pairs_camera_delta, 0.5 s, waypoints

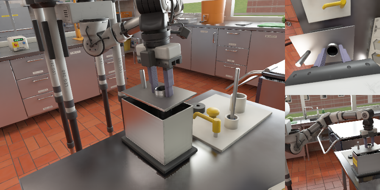R 52 -14 566, 14 90 40, 66 21 -72, 41. Camera 1330, -7 -91 -40

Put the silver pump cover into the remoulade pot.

position x=-7 y=+14 z=+2 rotation rx=+0.3 ry=-0.5 rz=+0.2 grip=-10
